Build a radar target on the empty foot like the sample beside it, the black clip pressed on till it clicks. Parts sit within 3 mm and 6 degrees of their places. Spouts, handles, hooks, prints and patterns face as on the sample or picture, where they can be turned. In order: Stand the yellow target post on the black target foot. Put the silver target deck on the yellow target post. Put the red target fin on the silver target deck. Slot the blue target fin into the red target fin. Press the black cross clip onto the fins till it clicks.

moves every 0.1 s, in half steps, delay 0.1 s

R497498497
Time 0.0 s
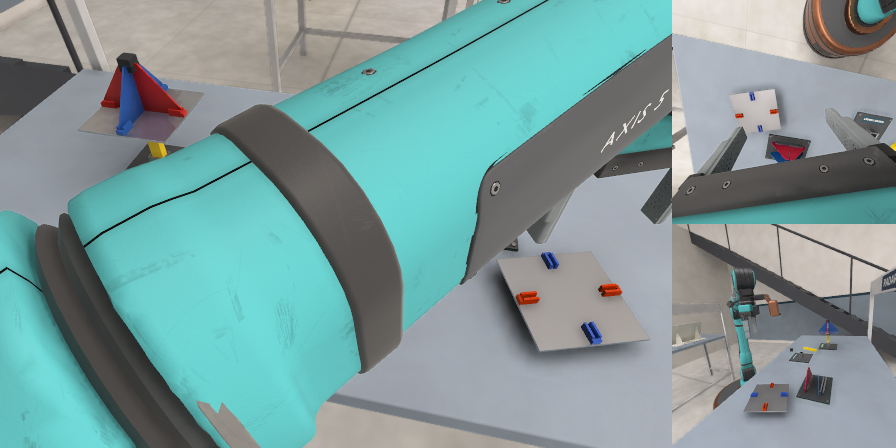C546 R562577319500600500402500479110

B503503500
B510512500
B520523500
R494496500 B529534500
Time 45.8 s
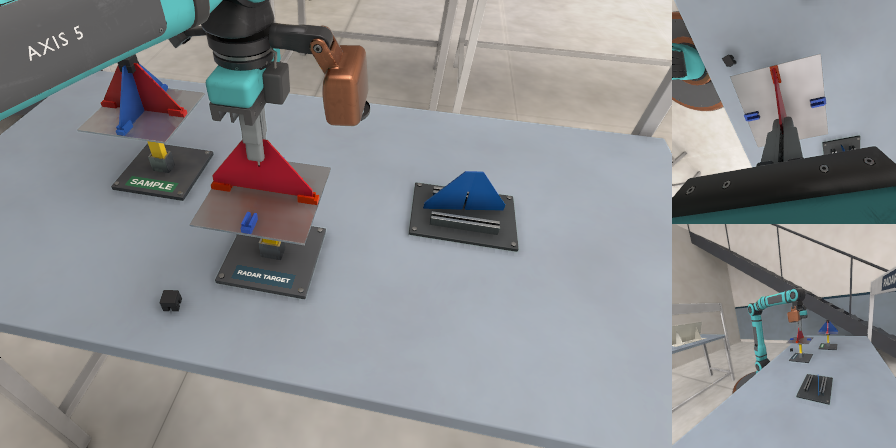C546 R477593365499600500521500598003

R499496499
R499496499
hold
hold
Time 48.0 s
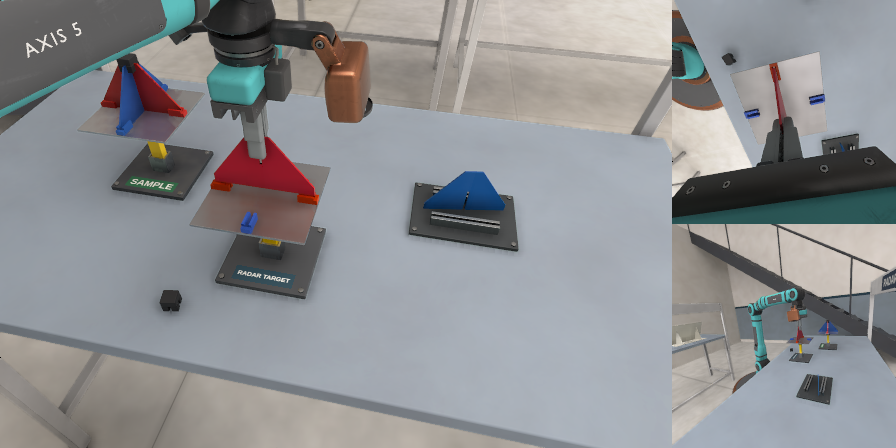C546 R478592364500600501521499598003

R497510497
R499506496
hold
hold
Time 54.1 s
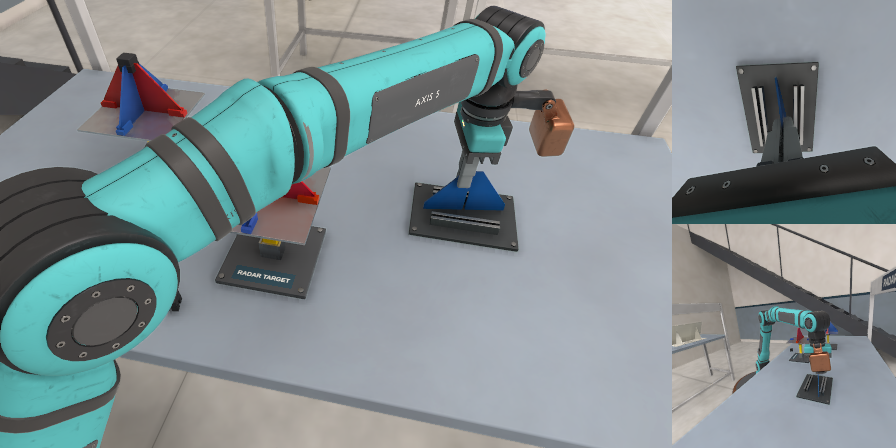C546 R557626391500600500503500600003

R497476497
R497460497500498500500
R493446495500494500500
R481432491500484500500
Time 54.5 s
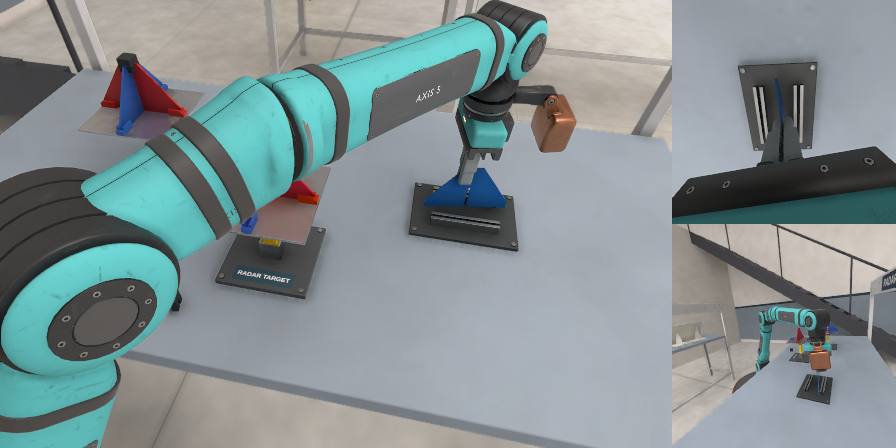C546 R557622391500600500502500600003

R464420484500472500500
R443408473500462500500
R426402467500456500500
R415400461500454500500
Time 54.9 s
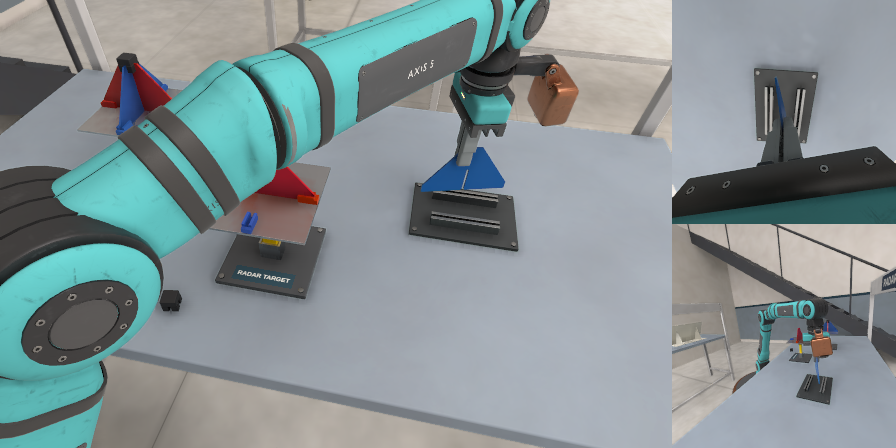C546 R551609388500600499486501599003

R411400459500452500500
R410404455501452501500
R409406453501452501500
R406408453501452501500
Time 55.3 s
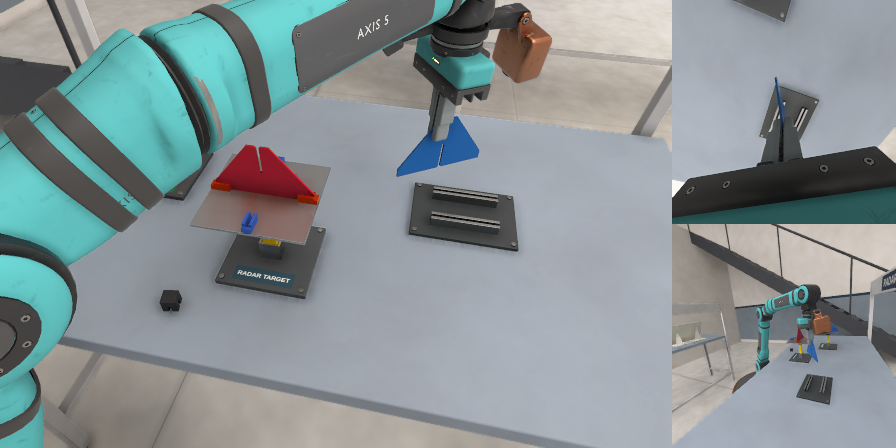C546 R536593381500600499458500591003

R404410455500452500500
R403416453500452500500
R402420452500454500500
R399428452501454499500
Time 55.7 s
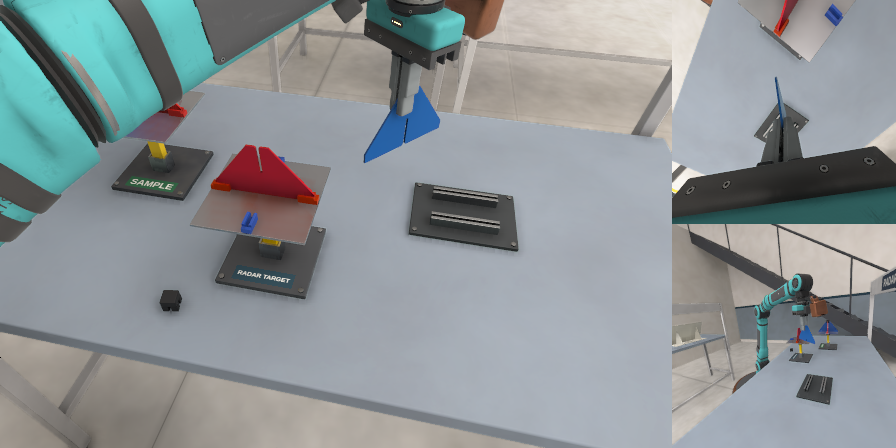C546 R520579374500600499434500576003

R393436454501454499500
R387448454501452501500
R383458455501452501500
R379476459501452501500
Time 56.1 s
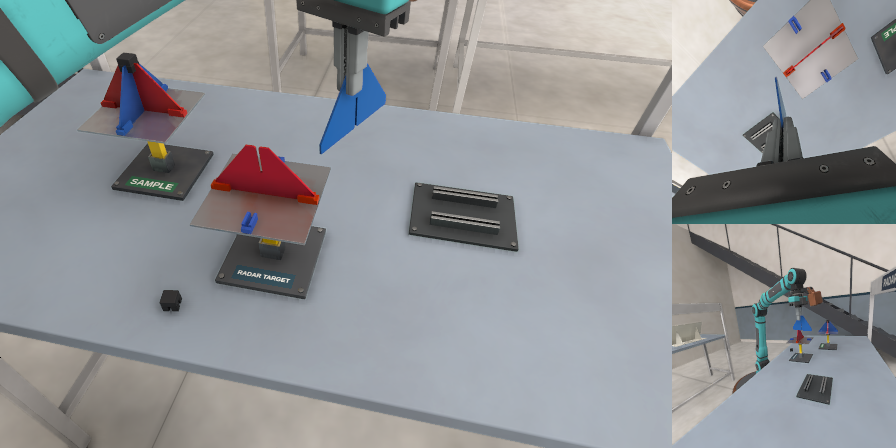C546 R502569367501600500416500555003

R379492462500454500500
R392508471500460500500
R415516478499466501500
R445516488500476503500
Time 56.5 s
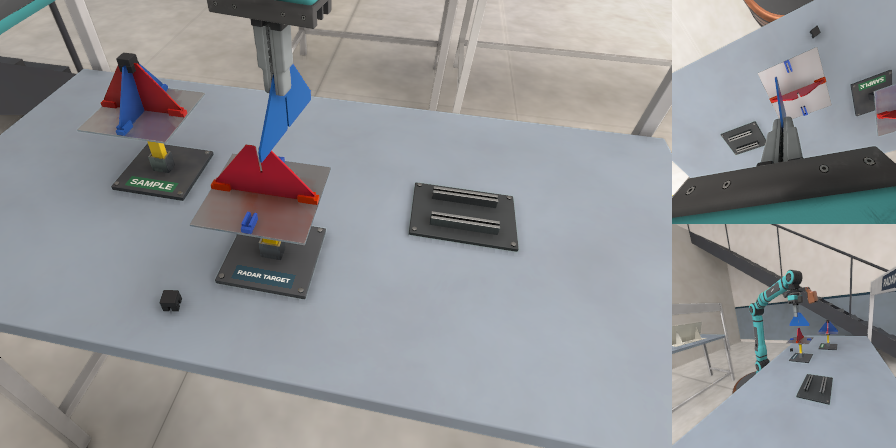C546 R482568361501600500405501531003

R471512494500482503500
R489504497
hold
hold
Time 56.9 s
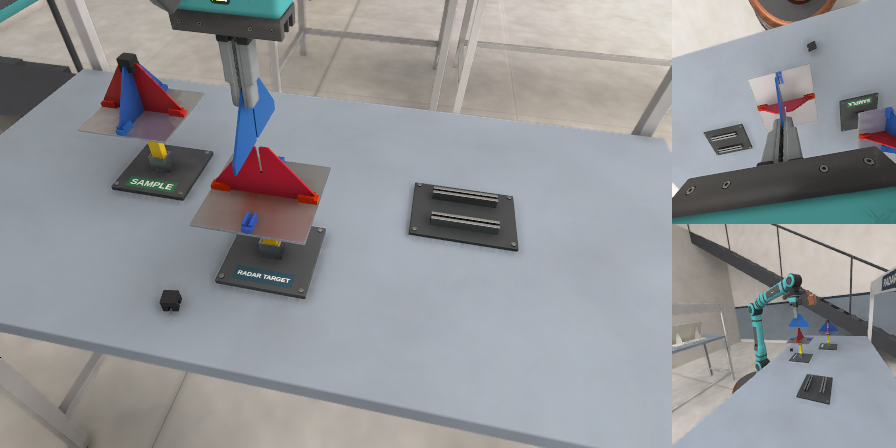C546 R477570360499600500402499521003

hold
R499500501
R498502504499498499500
R500506506
R500508503
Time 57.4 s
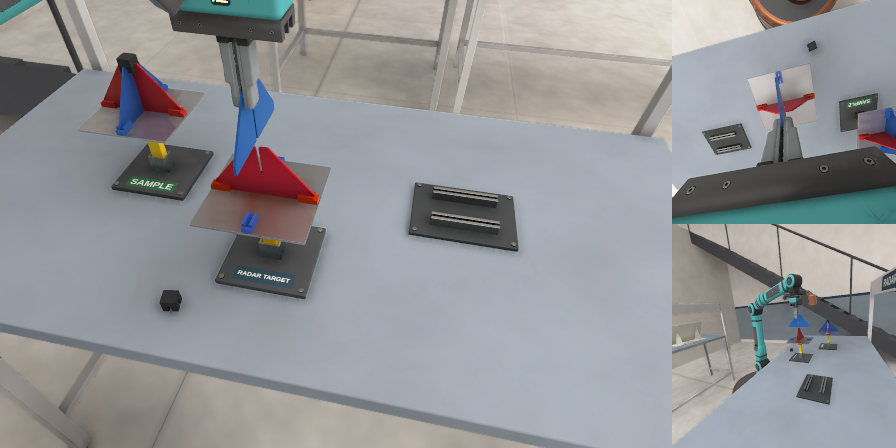C546 R477571361500600499402500520003

R500510500
R497510497
R497512497
R497512497
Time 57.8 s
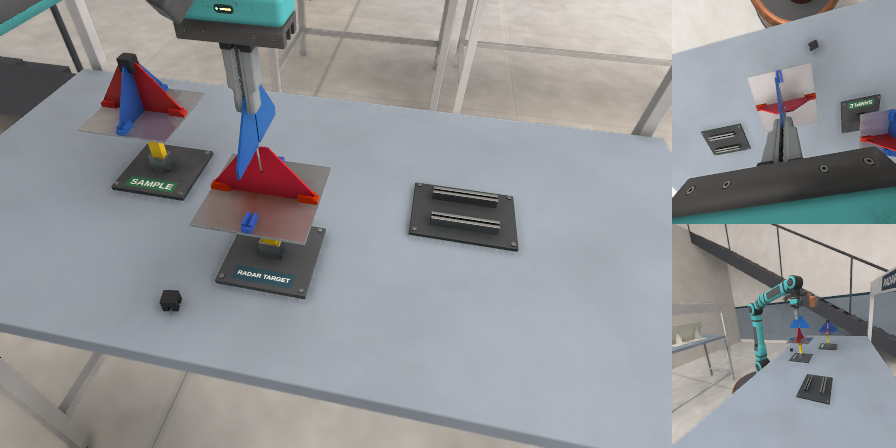C546 R477574361500600499402500520003

R499512499
R499510499
R499512499
R497512497
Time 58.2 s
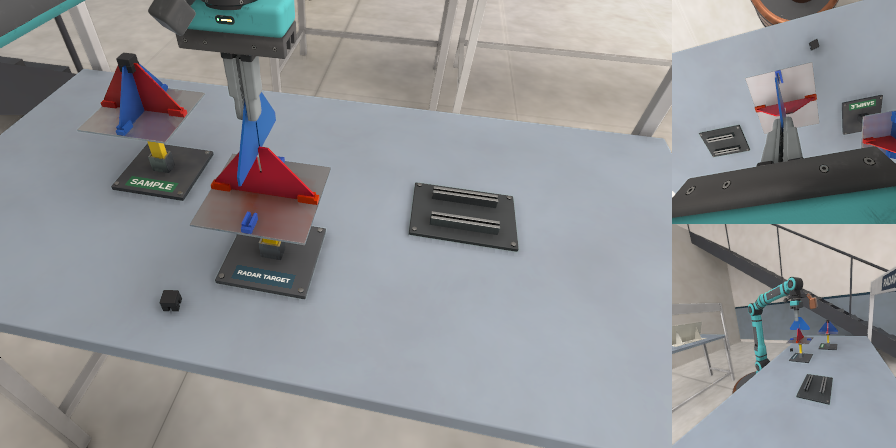C546 R477576361500600499402500520003

R499512496
R499510496
R499510496
R499512499
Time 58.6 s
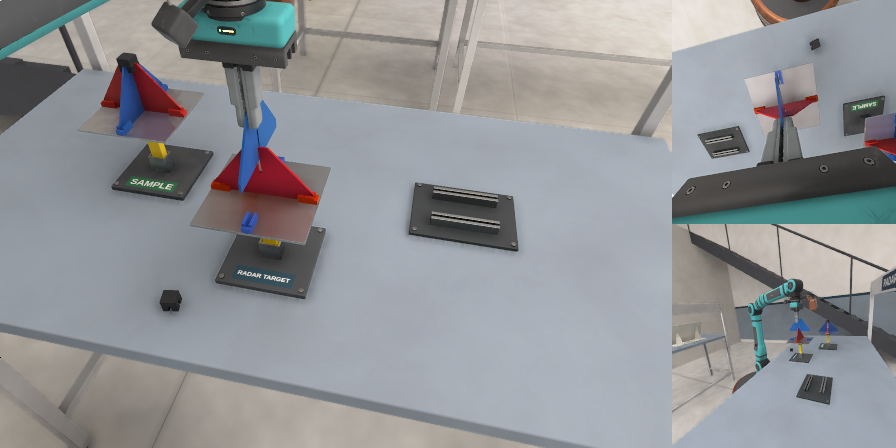C546 R477578361500600499402500520003

R499512499
R499512499
R497512497
R497512497
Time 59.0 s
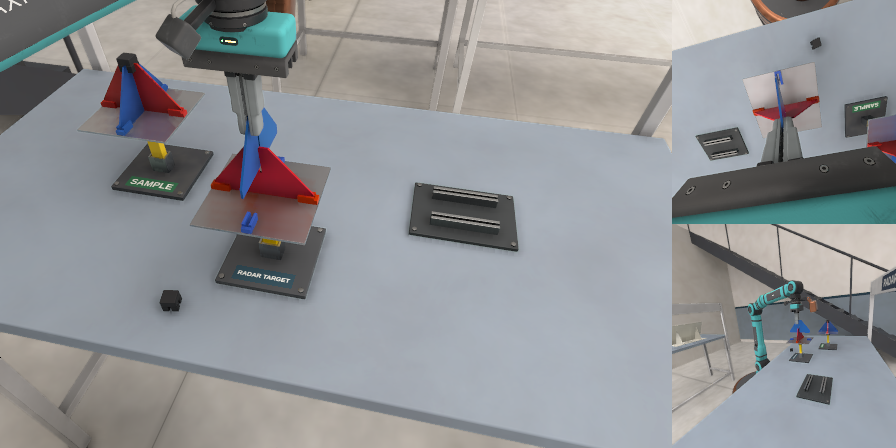C546 R477581361500600499402500520003

R497512497
R499512499
R499512499
R499510499
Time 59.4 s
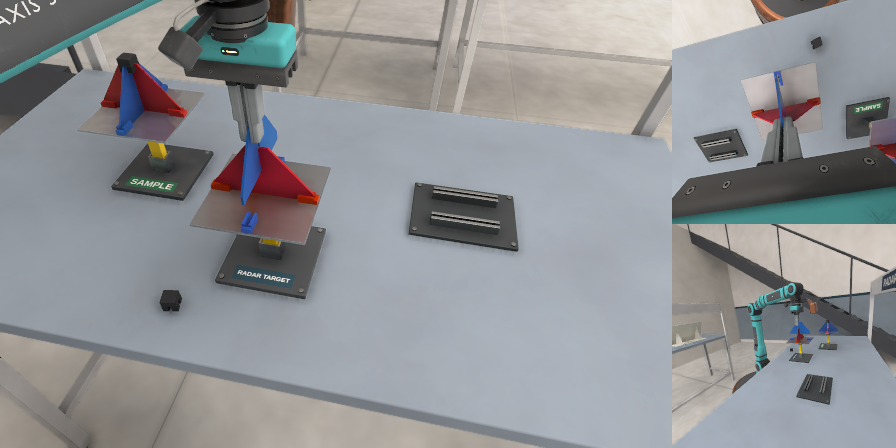C546 R477583361500600499402500520003

R499496499
hold
hold
R499498496
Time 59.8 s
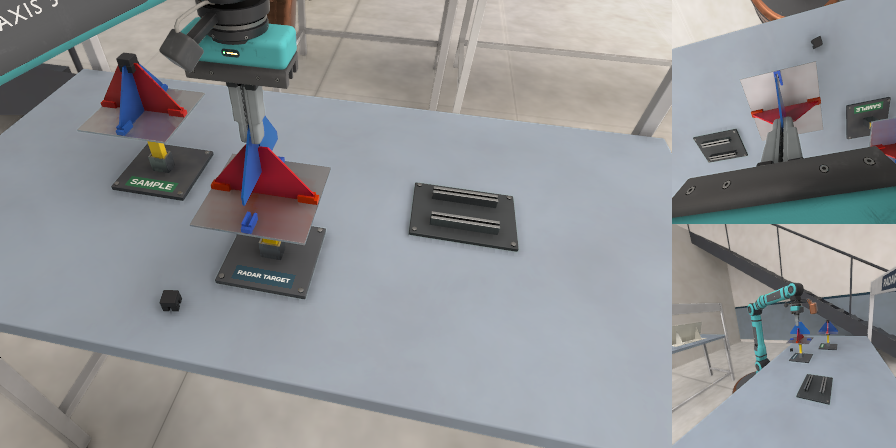C546 R477583362500600499402500520003

hold
hold
hold
R499486499
R499472499
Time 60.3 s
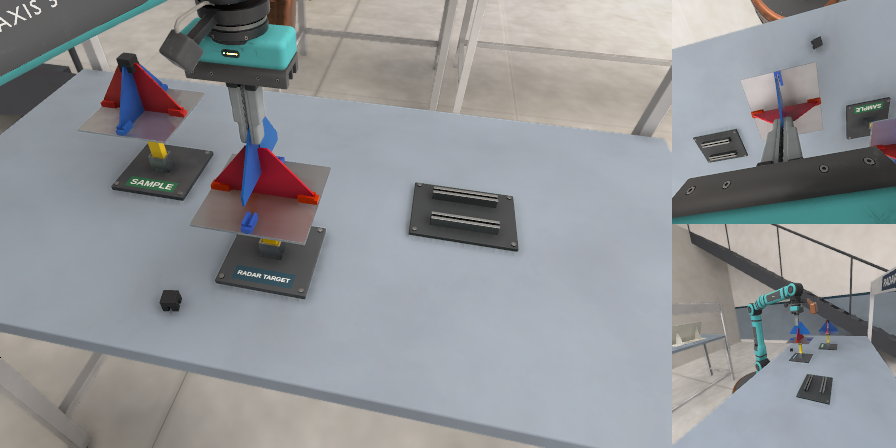C546 R477583361500600499402500520003

R497448497
R497432497
R497432497
R499446496
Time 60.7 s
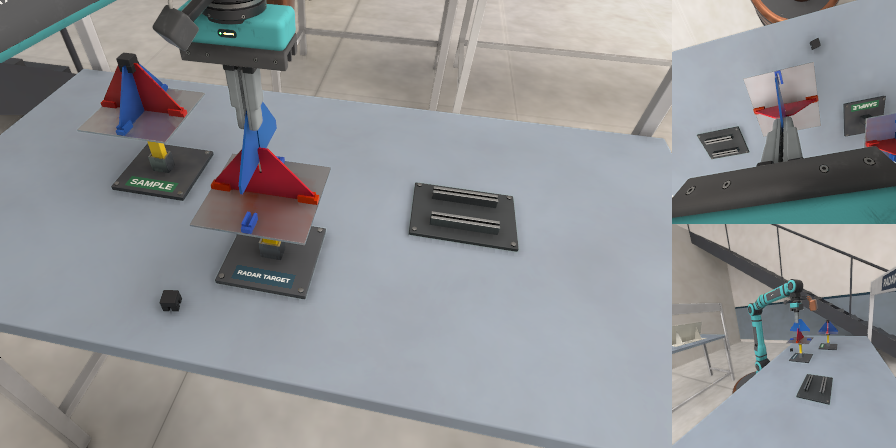C546 R477575361500600499402500520003

R499468496
R499484496
hold
hold
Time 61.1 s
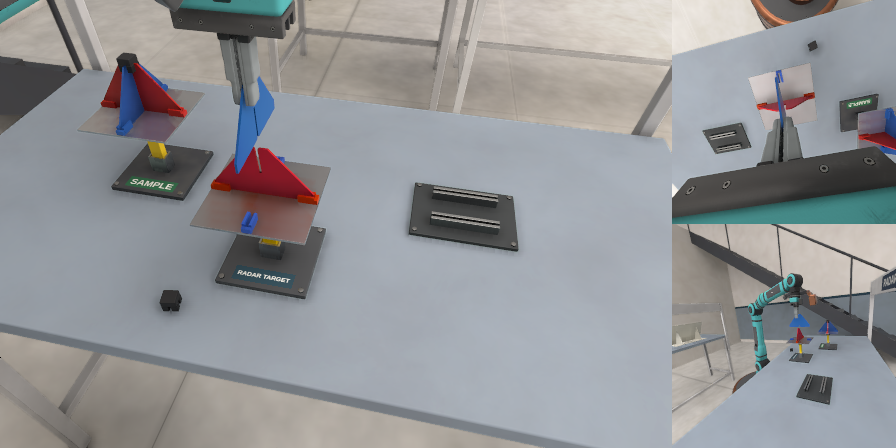C546 R477570361500600499402500520003

R499498499
R499500501499500501500
R500504503
R500508503
R500510500
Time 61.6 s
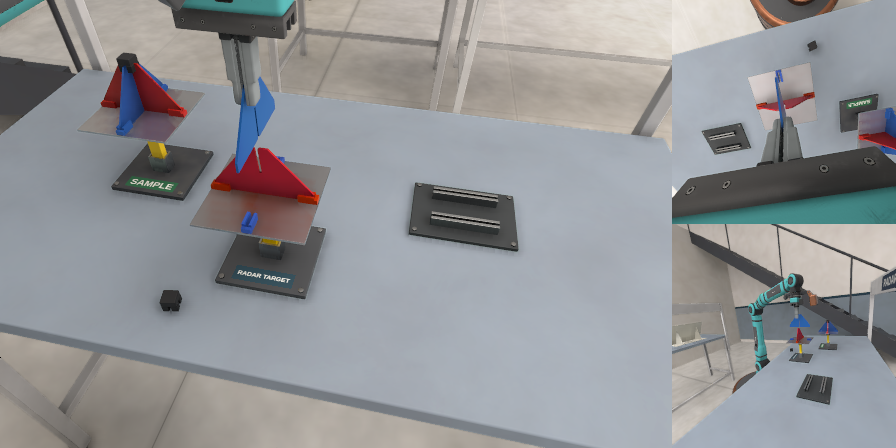C546 R478571362499600498402500520003

R499512499
R497512497
R497512497
R497512497
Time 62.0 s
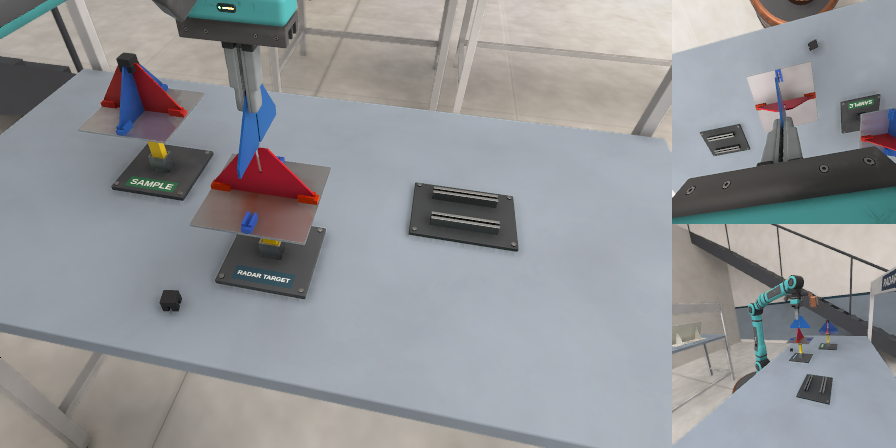C546 R478574362499600498402500520003

R497512497
R497512497
R497510497
R500510497
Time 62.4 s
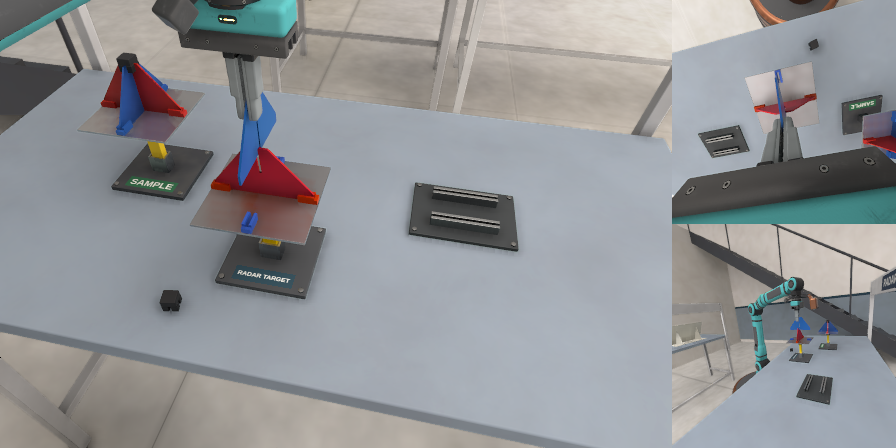C546 R477576362499600498402500520003

R500512497
R500512497
R497512497
R497510497
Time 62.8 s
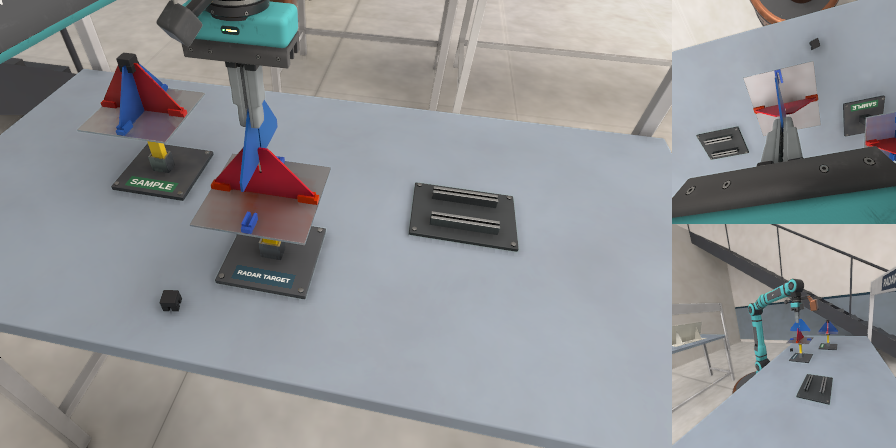C546 R478579362499600498402500520003

R497512497
R499512499
R499512499
R499512499
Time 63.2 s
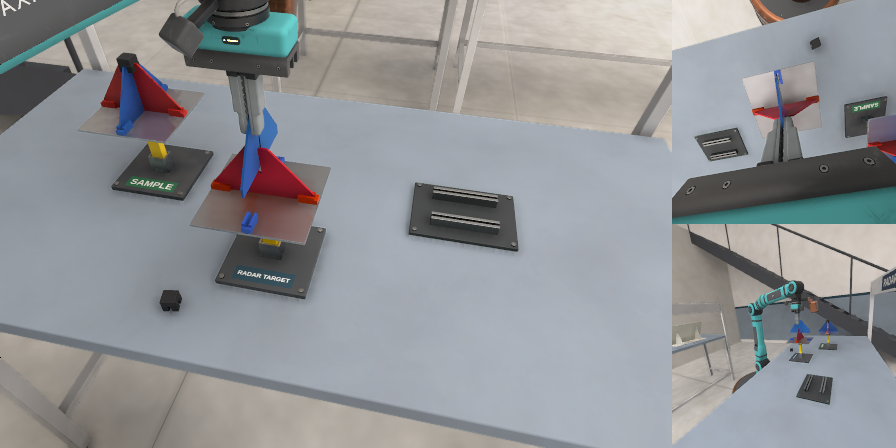C546 R478581362499600498402500520003

R497510497
R499510496
R499512496
R500512497
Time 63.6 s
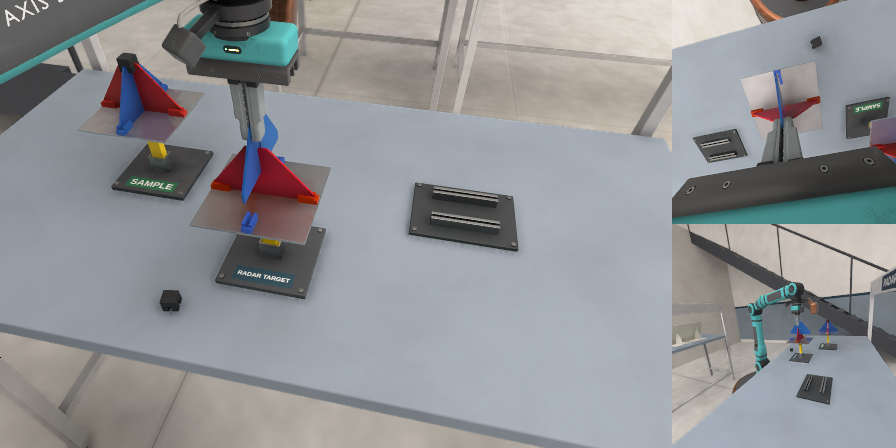C546 R478583362499600498402500520003

R499514499
R499496499
hold
hold
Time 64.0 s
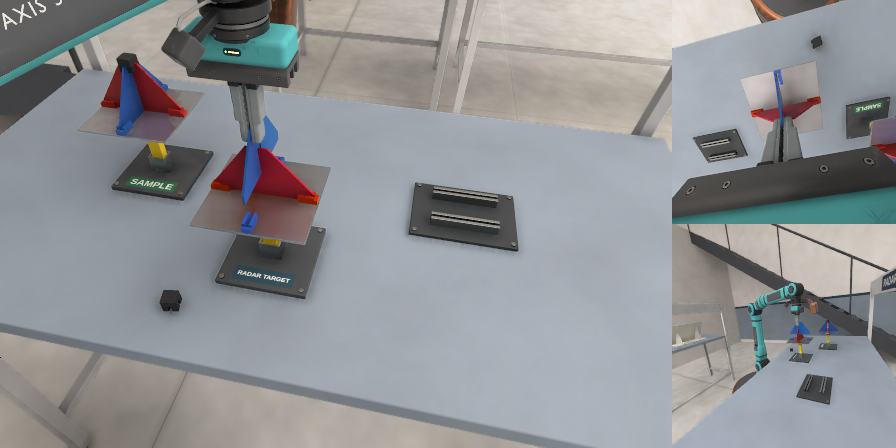C546 R478583362499600498402500520003

hold
hold
hold
R499486499
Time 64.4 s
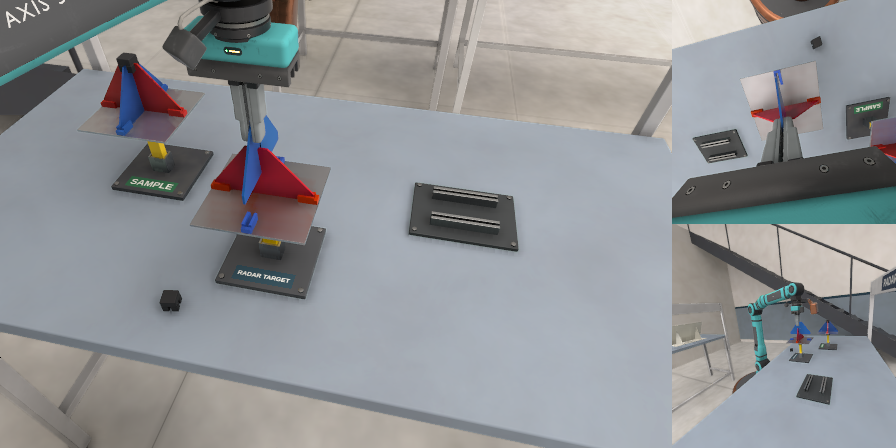C546 R478583362499600498402500520003

R499472499
R499448499
R497432497
R497434497
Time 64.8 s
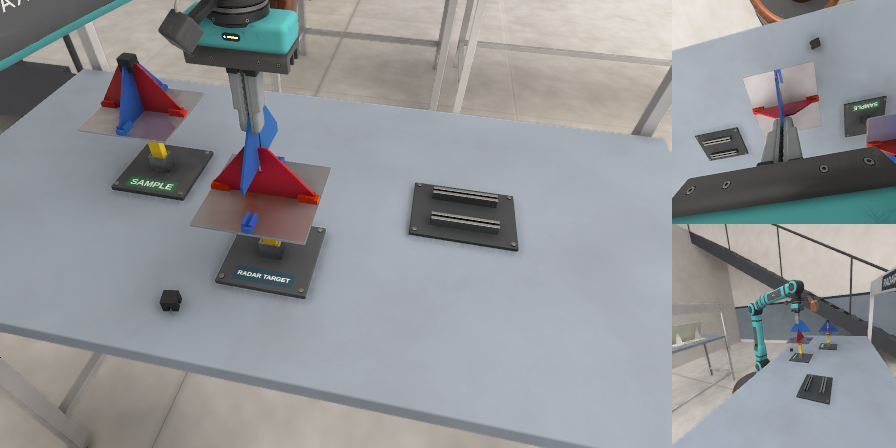C546 R478577362499600498402500520003

R499446496
R499468496
hold
hold
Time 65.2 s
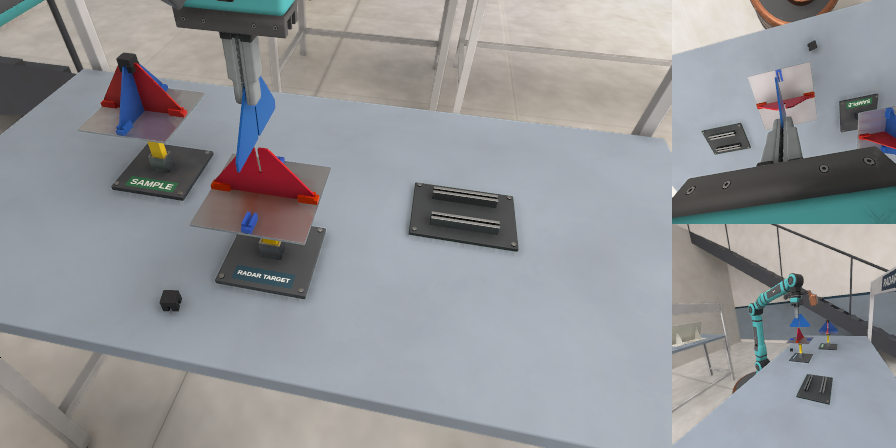C546 R478570362499600498402500520003

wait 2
R497502494
R496504493
R496508493
R497510494
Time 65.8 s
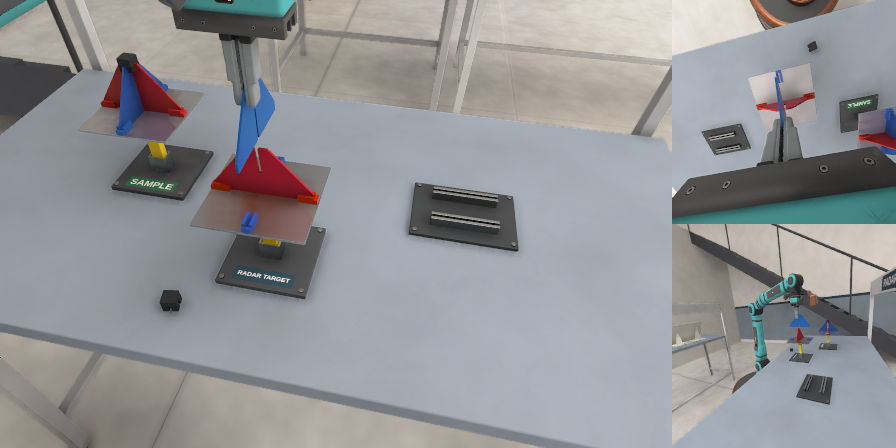C546 R477571361499600498402500520003

R499512496
R499512496
R497510497
R497510497
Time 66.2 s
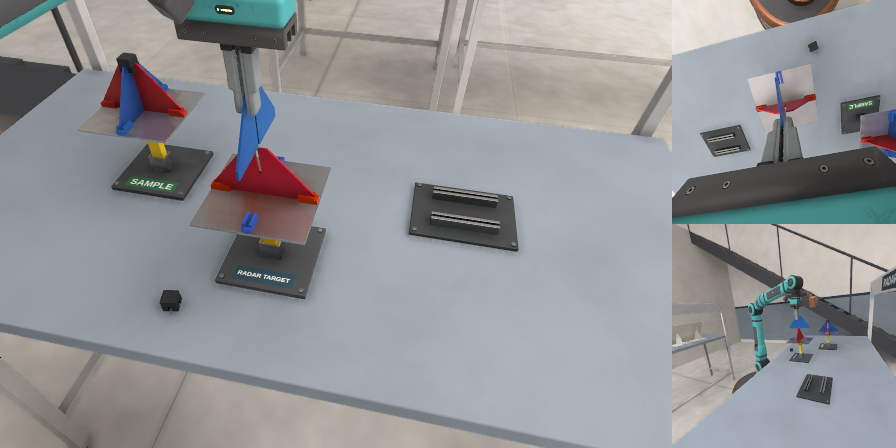C546 R477574361499600498402500520003

R499510499
R499512499
R499512499
R497512497
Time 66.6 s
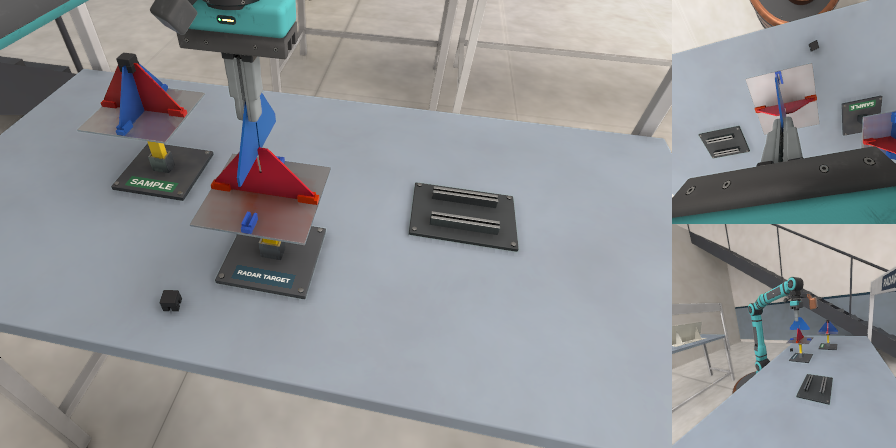C546 R477576361499600498402500520003

R499512496
R499512496
R500512497
R499512499
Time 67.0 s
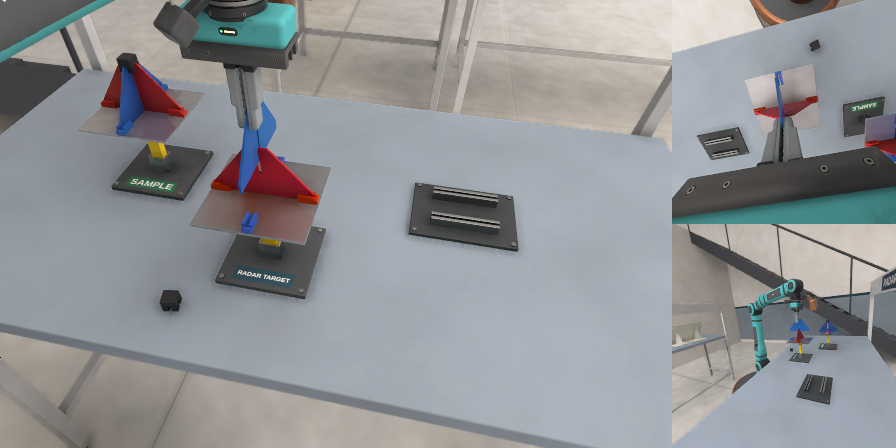C546 R477579361499600498402500520003

R499512499
R497512497
R497510497
R497510497
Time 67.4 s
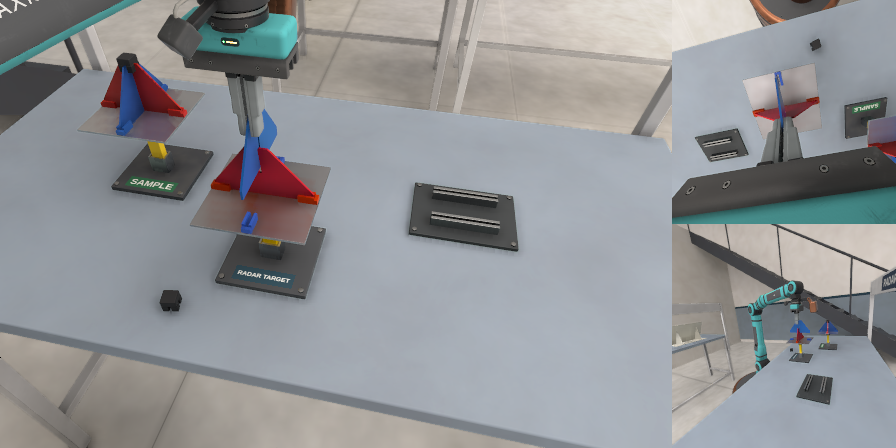C546 R477581361499600498402500520003

R499510499
R499512499
R499512499
R497512497
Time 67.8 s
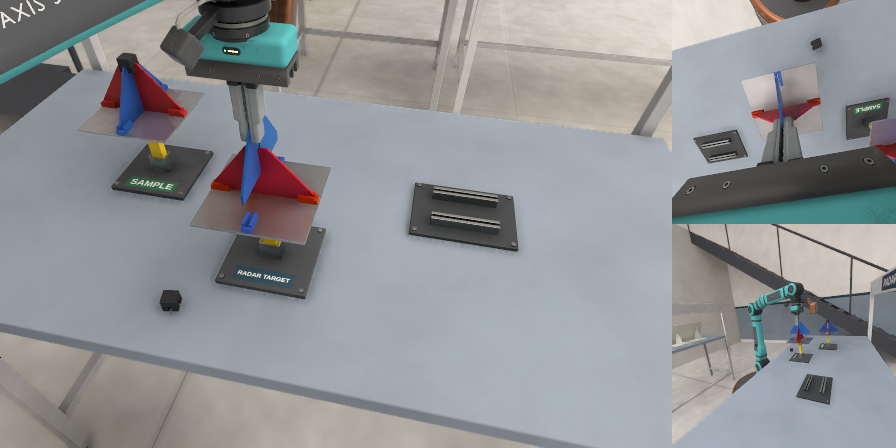C546 R477583361499600498402500520003

R499496499
R499496499
hold
hold
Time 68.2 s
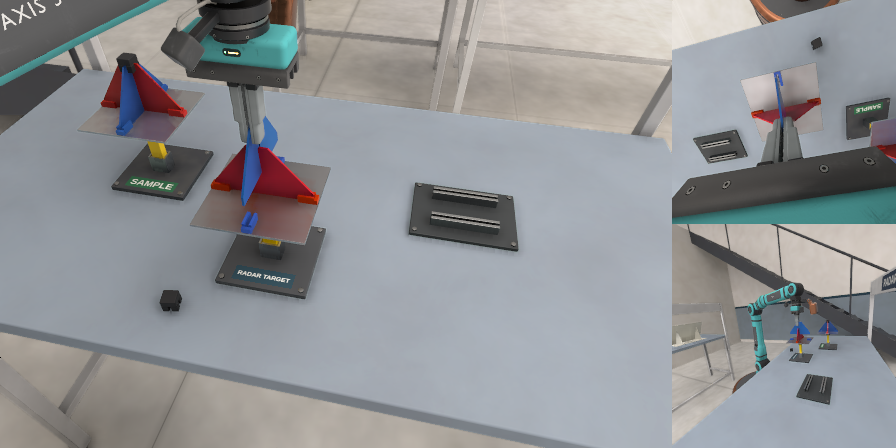C546 R477583362499600498402500520003

hold
hold
R499486496
R499472496
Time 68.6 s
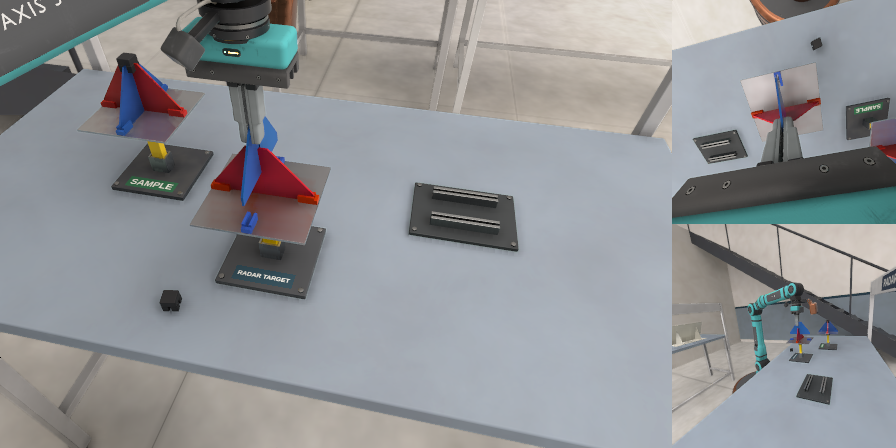C546 R477583361499600498402500520003

R499448496
R499432499
R499432499
R497448497
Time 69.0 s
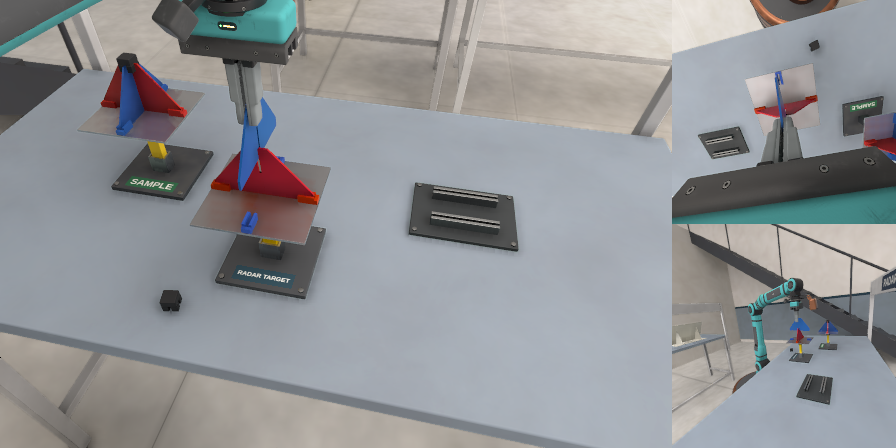C546 R477574361499600498402500520003

R497468497
hold
hold
hold
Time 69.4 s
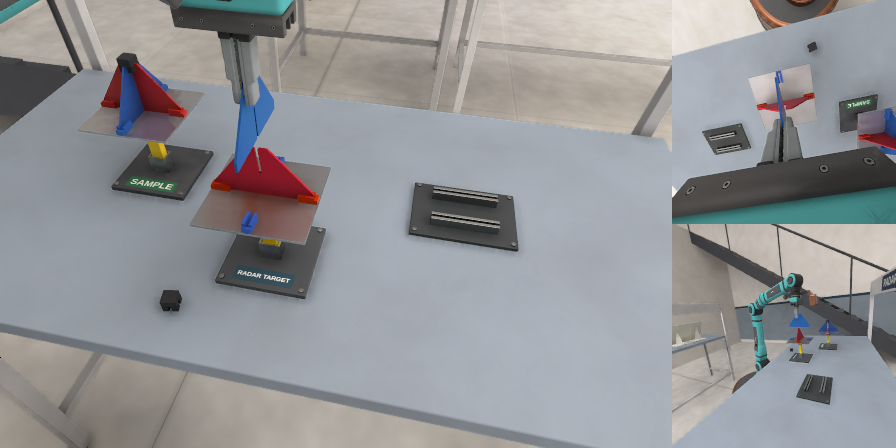C546 R477570361499600498402500520003

hold
R497500494
R497504494
R496506493
R497508494
R497510497
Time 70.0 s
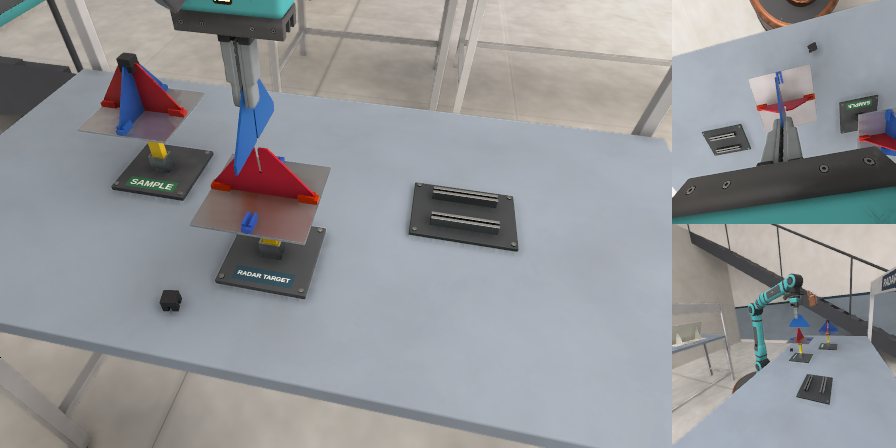C546 R477571361499600498402500520003

R497512497
R497512497
R497512497
R497512497
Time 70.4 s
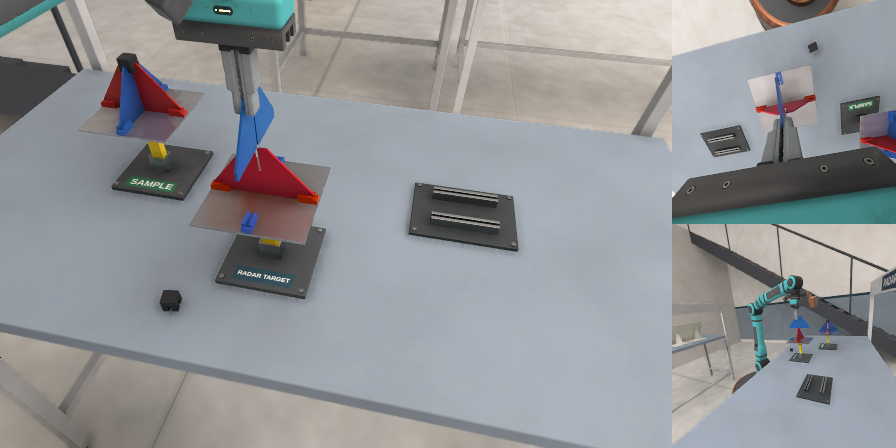C546 R477574361499600498402500520003

R499512499
R500512497
R500512497
R499512496
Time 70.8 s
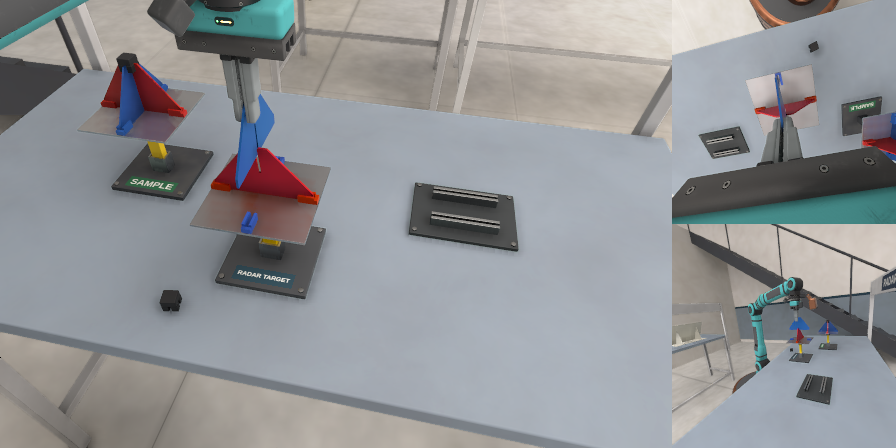C546 R477576361499600498402500520003

R497512497
R497512497
R499512499
R499512499
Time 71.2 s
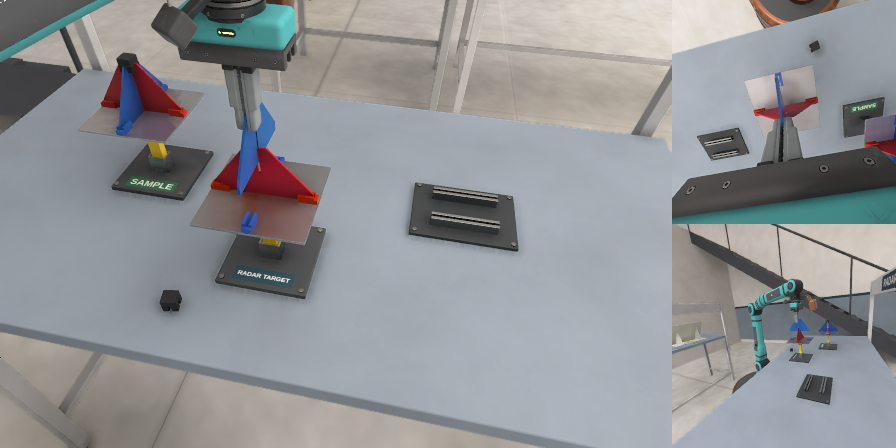C546 R477579361499600498402500520003

R499510499
R497510497
R497510497
R497512497
